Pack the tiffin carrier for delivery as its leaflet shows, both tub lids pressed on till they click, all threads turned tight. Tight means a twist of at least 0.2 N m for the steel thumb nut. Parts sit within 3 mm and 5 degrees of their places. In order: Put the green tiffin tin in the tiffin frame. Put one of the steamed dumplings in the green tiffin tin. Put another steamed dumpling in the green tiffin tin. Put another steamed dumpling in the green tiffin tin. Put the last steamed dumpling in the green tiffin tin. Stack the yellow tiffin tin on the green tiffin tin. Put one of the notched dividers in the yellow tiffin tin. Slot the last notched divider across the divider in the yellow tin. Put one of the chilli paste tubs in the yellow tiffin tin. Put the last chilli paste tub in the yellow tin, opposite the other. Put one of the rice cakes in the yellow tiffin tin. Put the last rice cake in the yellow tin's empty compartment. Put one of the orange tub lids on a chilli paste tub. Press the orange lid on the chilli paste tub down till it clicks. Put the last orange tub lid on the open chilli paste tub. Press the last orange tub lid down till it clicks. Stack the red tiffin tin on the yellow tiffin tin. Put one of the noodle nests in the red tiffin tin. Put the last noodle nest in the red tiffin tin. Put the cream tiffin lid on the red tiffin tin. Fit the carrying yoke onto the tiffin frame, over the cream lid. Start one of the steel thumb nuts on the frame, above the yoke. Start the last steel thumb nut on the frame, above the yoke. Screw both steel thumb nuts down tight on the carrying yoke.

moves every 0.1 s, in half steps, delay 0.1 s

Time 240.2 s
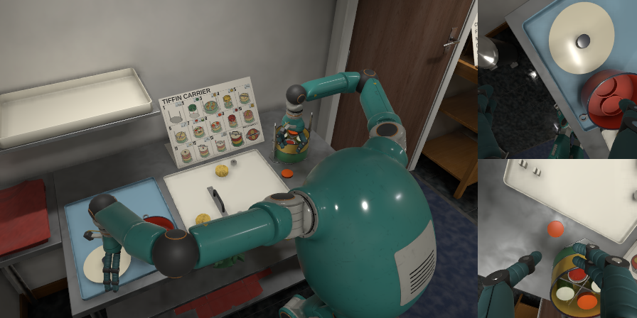C540 R550730537500600500420500559048t500467646i512532647m488532647e619675564 L411737410500600500510500599126t500596631i512405633m488405633e466659362

R499546496499498502500t500495500i500505500m500505500
R503548503t500495500i500505500m500505500
R505548504t500495500i500505500m500505500
R505546504i500504500m500505500
R504538501500498500500i500503500m500503500e502512501
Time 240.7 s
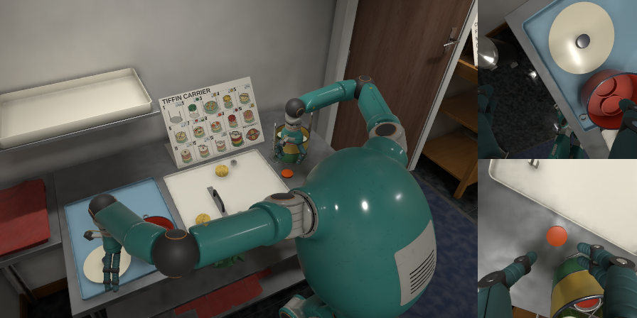C540 R550743536500600500419500558062t500459646i512539647m488539647e619682565 L411737410500600500510500599126t500596631i512405633m488405633e466659362

R502520501
hold
hold
hold
hold
R494512492t500501500i500499500m500499500
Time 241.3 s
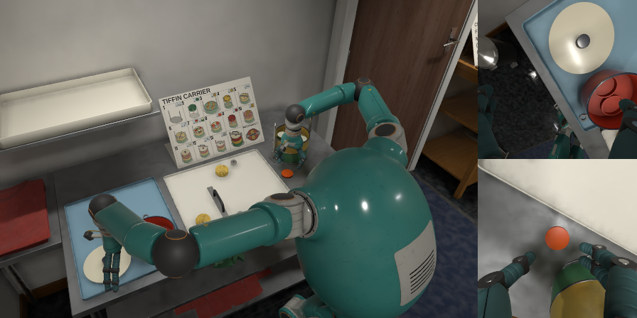C540 R550748536500600500418500558067t500458646i512542647m488541647e619684565 L411736410500600500510500599126t500596631i512405633m488405633e466659362

R491526484t500504500i500497500m500497500
R490534486t500503500
R494534492500502500500t500503500
R498530495t500504500i500497500m500497500
R499526497t500501500i500499500m500499500
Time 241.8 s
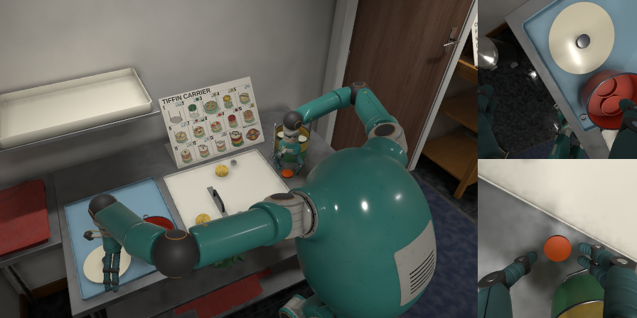C540 R548755534500600500419500558061t500461646i512539647m488539647e615688565 L411737410500600500510500599126t500596631i512405633m488405633e466659362

R501516498t500503500i500497500m500497500
Rt500501500m500498500
Rt500504500i500497500m500497500
Rt500504500i500496500m500496500
Rt500507500i500488500m500488500
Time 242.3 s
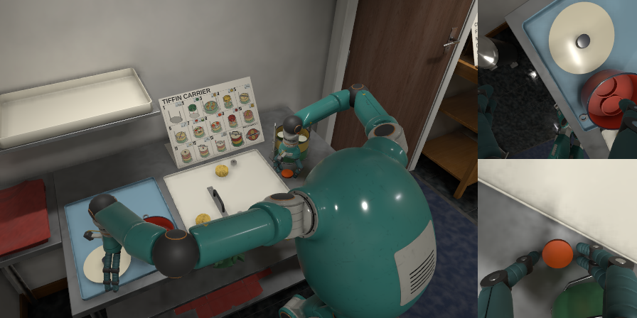C540 R548758533500600500419500558054t500465646i512536647m488537646e615690564 L411737410500600500510500599126t500596631i512405633m488405633e466659362

hold
Rt500505500i500495500m500495500
Rt500502500m500500499
Rt500505499i500498500m500499500
Rm500498500
Ri500497499m500497500
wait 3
R499500502
hold
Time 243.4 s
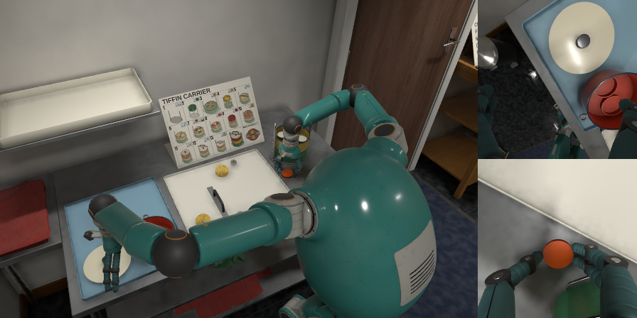C540 R548758533500600500419500558043t500470646i512529647m488530647e615690564 L411737410500600500510500599126t500596631i512405633m488405633e466659362

hold
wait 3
R500498500
R500496500
R500494500
R500494500
